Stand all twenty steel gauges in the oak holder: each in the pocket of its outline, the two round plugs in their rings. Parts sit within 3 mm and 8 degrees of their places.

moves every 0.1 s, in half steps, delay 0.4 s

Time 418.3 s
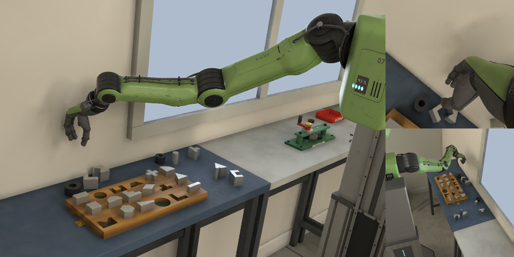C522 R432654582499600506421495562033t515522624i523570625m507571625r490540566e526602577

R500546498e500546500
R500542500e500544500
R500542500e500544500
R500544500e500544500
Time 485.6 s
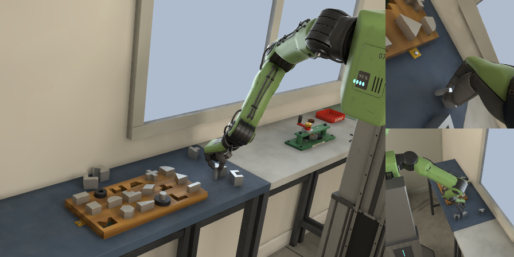C522 R542687630522593530419500558001t515536624i516560625m506543568r490541560e583584637

R502484500502500502500m500501498r500501499
R502466498504500504500
R502448496510498506500
R502436492516498506500
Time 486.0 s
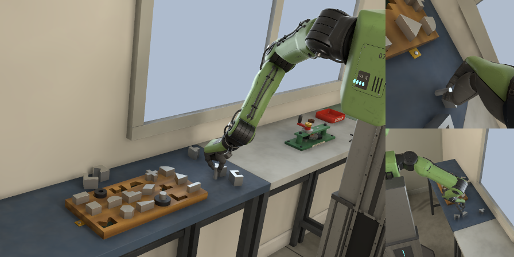C522 R542687630522593530419500558001t515536624i516560625m506544564r490542557e583584637

R490436482520498506500
R471442473522496503500
R445466461516490500500
R423488452506484498500
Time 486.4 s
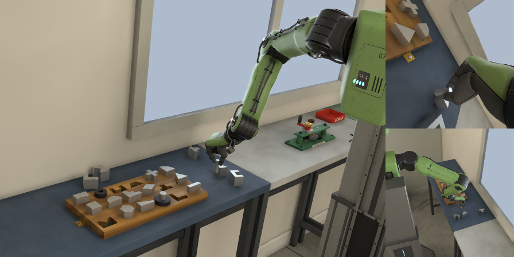C522 R543677629518591537418493557001t515536624i516560625m506545563r490542556e576576639

R413502448500482496500
R409504446496482496500
R409502446496482498500
R411500446496480498500
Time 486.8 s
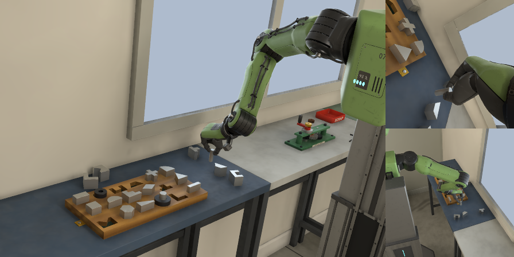C522 R532669622514587547415487550001t515536624i516560625m506545563r490543556e572581636

R413500446496480496500
R411500446494480498500
R411500446494480498500
R413498448496480498500
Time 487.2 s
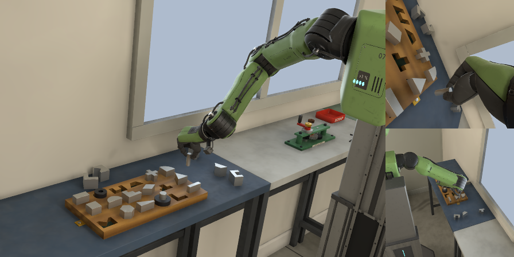C522 R513670611511588547408490539001t515536624i516560625m506545563r490542556e569591630

R413498446496480498500
R413498444494480498500
R413498444496480498500
R415498444496478498500
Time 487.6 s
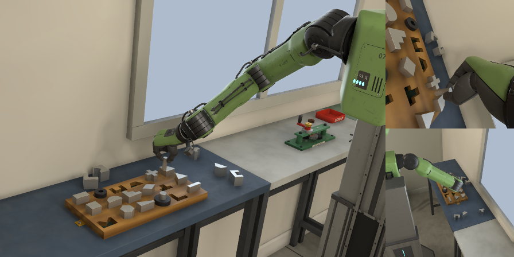C522 R493670599506589545404494526001t515536624i516560625m506545563r490542556e564602621

R415498442496478498500
R417498442496480498500
R423496444496480498500
R431496448496482500500
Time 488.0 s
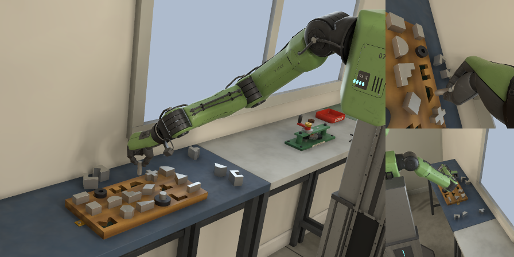C522 R475670587502590543401497511001t515536624i516560625m506545563r490542556e557611607

R447496459498486500500
R463496471498490500500
R482498486
hold
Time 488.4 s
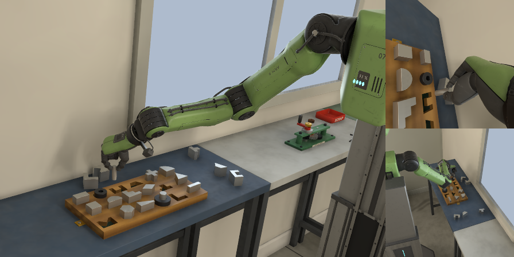C522 R458670575498592540400499497001t516536624i516560625m506545563r490542556e548614591

hold
hold
hold
hold
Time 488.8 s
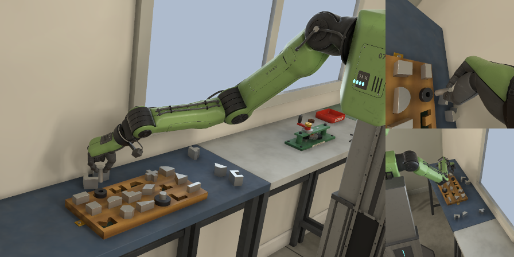C522 R452670571496592539400499493001t516536624i516560625m506545563r490542556e544614586

R504502498500492504500
R506508498500486506500
R506520500
R502530500498496500500
R500530498496500498500
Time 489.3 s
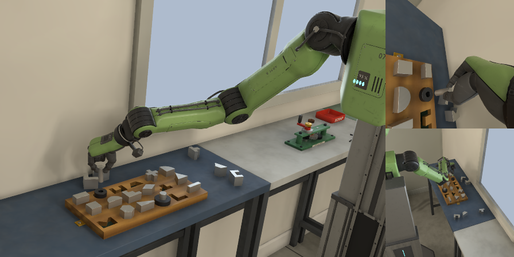C522 R452670571496592539400499492001t516536624i516560625m506545563r490543556e545614587

R498524498
R500520500498500498500
R502516502
R500508500
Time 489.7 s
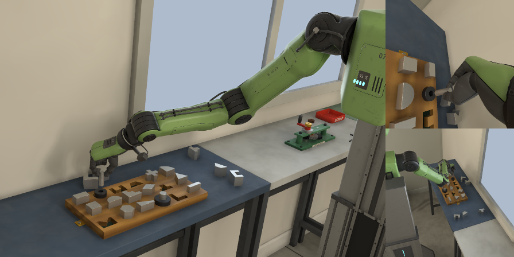C522 R453674571492592538401497486001t516536624i516560625m506545563r490542556e547615587

R500502500
hold
hold
R500504500
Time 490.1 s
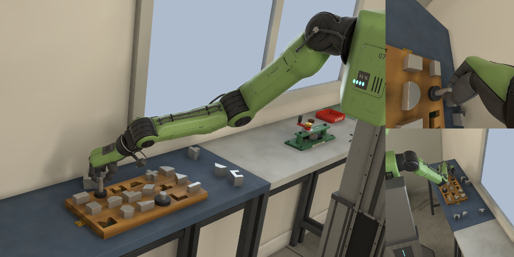C522 R453679571493593537401498486001t516536624i516560625m506545563r490542556e546616585

R500508500498500500500
R500512500
R500516500498500498500
R500518500
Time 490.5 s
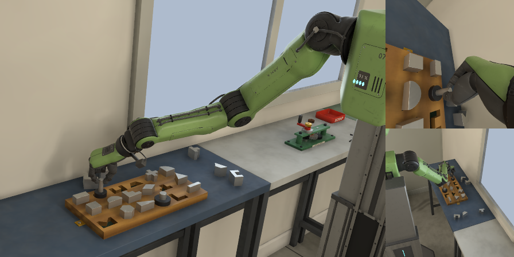C522 R453679571493593537401498486001t516536624i516560625m506545563r490542556e546616585

R500518500
R500514500
R500508500500500500500
hold
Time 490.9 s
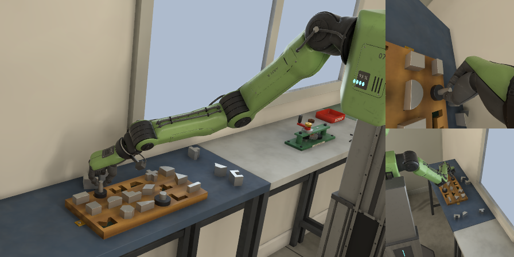C522 R453682571493593536401498487001t516536624i516560625m506545563r490543556e546616583

hold
Rt502508497i501492497
Rt500503499i500497499
Rt500499500i500501500
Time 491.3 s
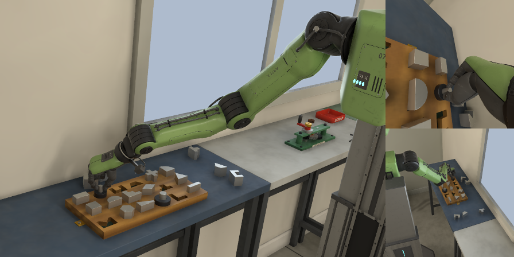C522 R453685571494593535401499486001t516536624i516560625m506545563r490542556e546617582

Rt500498500i500502500
Rt500497500i500503500
R500502500t500496500i500504500
Rt499494500i499505500m500500502r500499504
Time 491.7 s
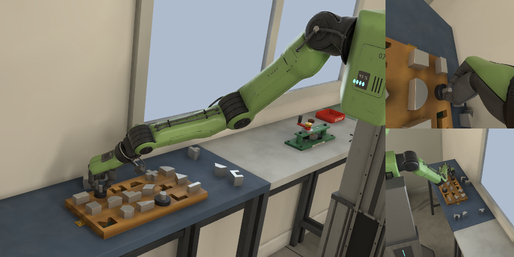C522 R453685571494593535401499486002t516535624i516561625m506545563r490543556e546617582

Ri499503500m500499507r500498506
R500500498500500500500m500498508r500498507
Rt500498500m500499507r500499505
Rm500500505r500500504
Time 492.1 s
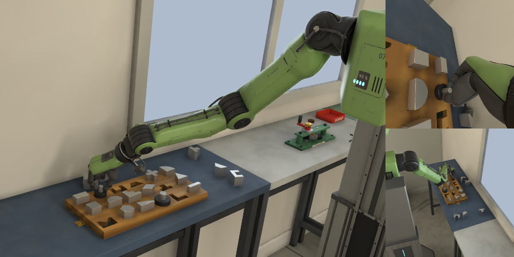C522 R453685571494593535401499486008t516532624i516565625m506545563r490542557e546617582

R502498500m500500502
Rm500501502
hold
R500498500
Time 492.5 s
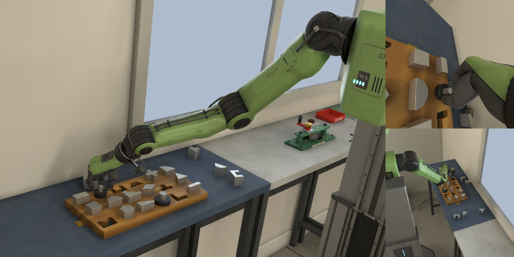C522 R453685571494593535401499486012t515527624i515567625m506543572r490540564e546617582

R500484500
R498468498502500502500
R486458492506494504500
R472454483508488504500
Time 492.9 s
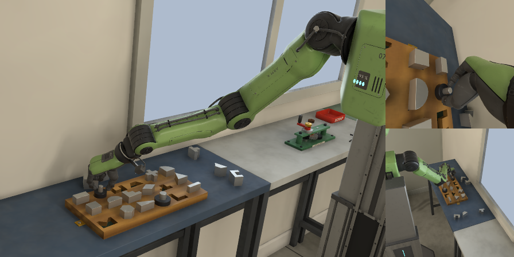C522 R453685571494593535401499486013t515527624i515567625m506543574r490541566e546617582

R453458467512480502500
R441468457514472502500
R441476457512472502500
R447480463512476502500
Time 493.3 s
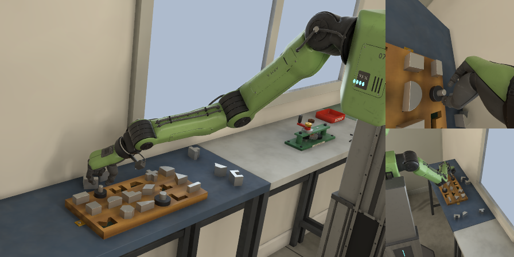C522 R451678570491592538401497483013t515527624i515567625m506544574r490541566e545615583

R461482471508480502500
R476488481506486502500
R488494492
R496496496
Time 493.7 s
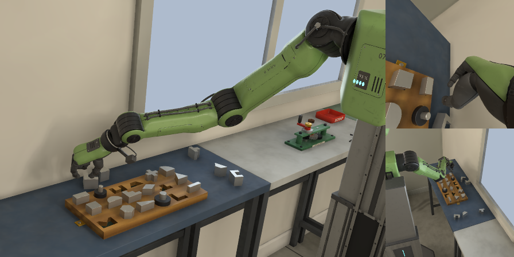C522 R440672563484589543405498468013t515527624i515567625m506544574r490541566e538613575

hold
hold
hold
hold
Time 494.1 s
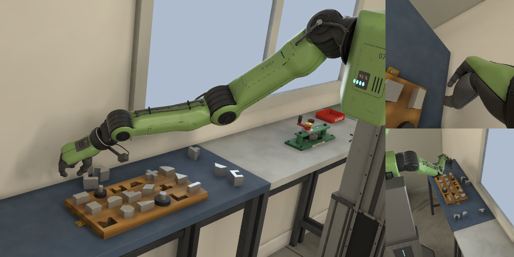C522 R434669559478587545409499458013t515527624i515567625m506544574r490541566e534609569

R500500502
R500502502
hold
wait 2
B500500495
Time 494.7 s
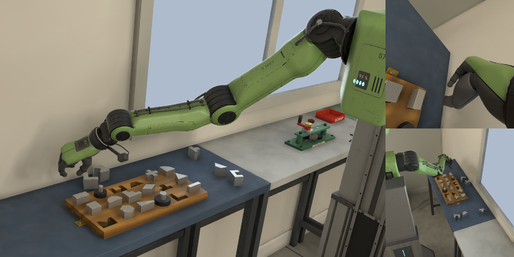C522 R434669559478587545409499458013t515527624i515567625m506544574r490541566e534609569

B500500481
R500498502 B500500462
R502500506 B500500449
B500500447
B500500456
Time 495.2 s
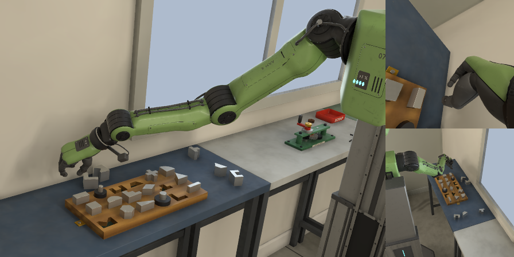C522 R434669563479587546408499460013t515527624i515567625m506544574r490541566e534609571

B500500474
R499498494
R498498492
hold
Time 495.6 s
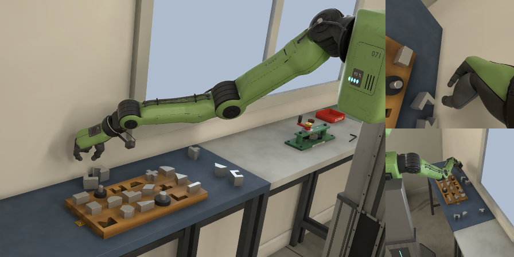C522 R440669593486587548404499474013t515527624i515567625m506544574r490541566e540610586

hold
hold
R500500502
hold
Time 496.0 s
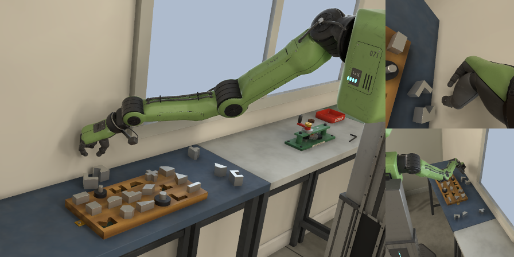C522 R441669594487587548403499475013t515527624i515567625m506544574r490541566e541610587

hold
hold
hold
hold
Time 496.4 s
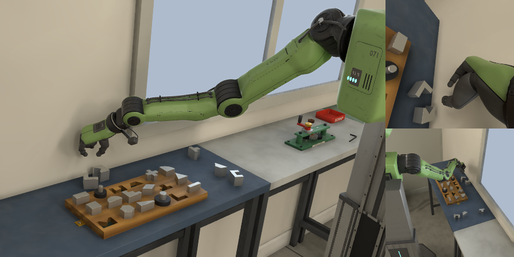C522 R441669595487587548403499475013t515527624i515567625m506544574r490541566e541609587

R500510500e500510500
R500526500e500526500
R500538498e500540500
R500538498e500542500
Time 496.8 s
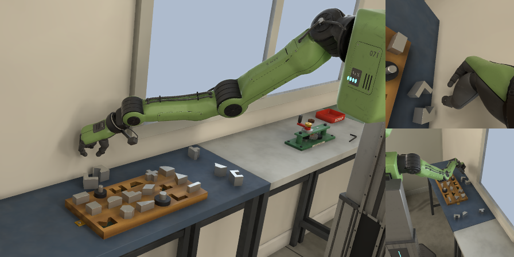C522 R441669595487587548403499475013t515527624i515567625m506544574r490541566e541609587

R500528500e500530500
hold
hold
hold
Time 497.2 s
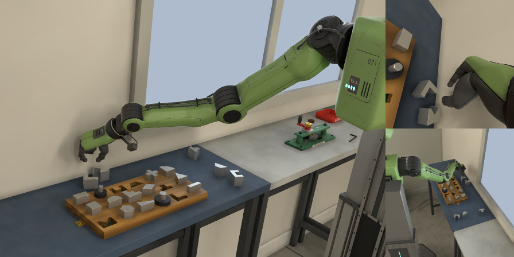C522 R441676595487587548403499475013t515527624i515567625m506544574r490541566e541616587

hold
Rt500498500i500502500
Rt500489500i500510500
Rt500486500i500514500
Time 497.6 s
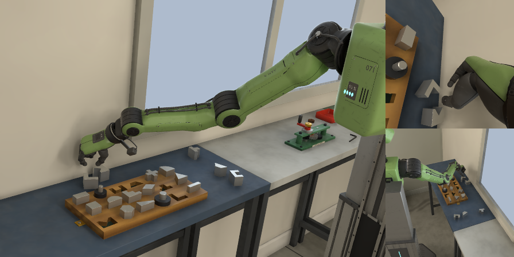C522 R441677595487587548403499475013t515527624i515567625m506544574r490541566e541618587

hold
hold
hold
hold
hold
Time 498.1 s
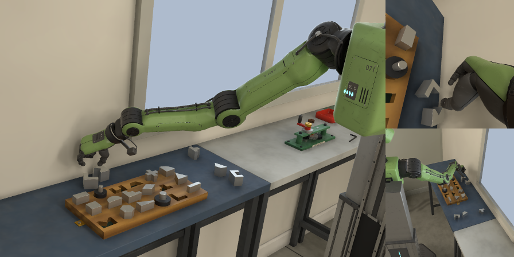C522 R441678595487587548403499475029t515516624i515578625m506544574r490541566e541618587

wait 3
R501508494
R502518489498498500500
R503528483498498498500
R502534481495498497500
R501536485
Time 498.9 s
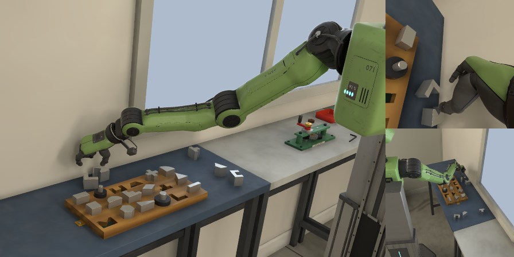C522 R441678595487587548403499475034t515513624i515581625m506544574r490541566e541618586

R501536494496500499500
R500530498
R500520500498500498500
R500510500
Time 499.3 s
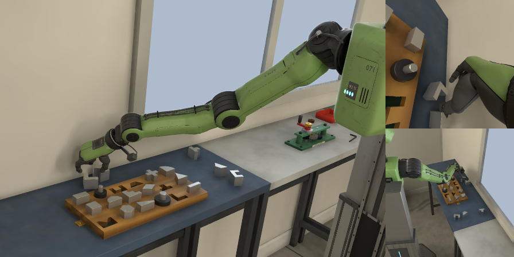C522 R441684591487588546404500473034t515513624i515581625m506544574r490541566e539617582

hold
hold
hold
hold
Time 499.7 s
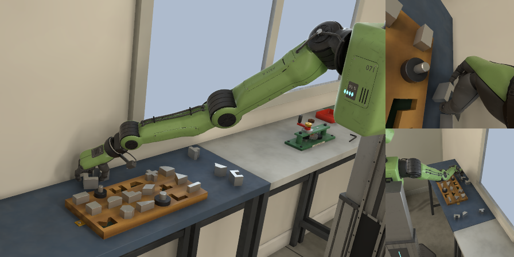C522 R441690591488589544404501473034t515513624i515581625m506544574r490541566e536615579

Rt500507500i500495500
hold
Ri500495500
Rt500499500i500495500
Ri500495500
Rt500504499
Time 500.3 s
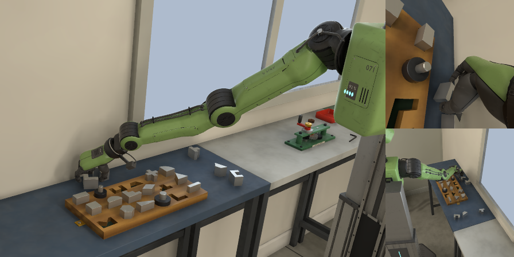C522 R441690591488589544404500473030t515516624i515579625m506544574r490541566e536615579

Rt501514498i501491499m500500497r500500497
Rt502522496i502486497
Ri502484496m500500497r500500497
Rt501520496i502481496m500500497r500500497
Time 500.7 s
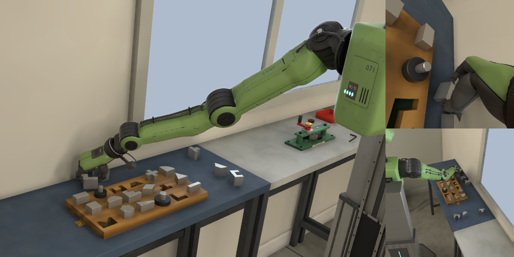C522 R441690591488589544404500473027t515517624i515574625m506544574r490541566e536615579

Rm500500497
Rm500500497r500500497
Rm500500497r500501497
hold
